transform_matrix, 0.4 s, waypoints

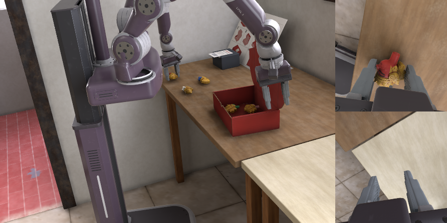R 486 -340 221, 13 -1 -99, 99 -7 13, 45. L 216 529 28, 5 10 -99, 94 34 8, 50. Base. Camera 123 -1425 754, 2 90 -43, 99 -8 -11
right matrix: 0.073 0.988 0.133 0.486 0.997 -0.073 -0.008 -0.340 0.002 0.133 -0.991 0.221; gripper: 0.045
left matrix: -0.342 0.939 0.046 0.216 0.936 0.336 0.100 0.529 0.079 0.078 -0.994 0.028; gripper: 0.050
base: 0.000 0.000 0.000

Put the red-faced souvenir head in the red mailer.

right matrix: 0.082 0.988 0.132 0.486 0.997 -0.082 -0.006 -0.341 0.005 0.132 -0.991 0.221
left matrix: -0.344 0.938 0.046 0.215 0.936 0.338 0.102 0.529 0.080 0.078 -0.994 0.058; gripper: 0.040
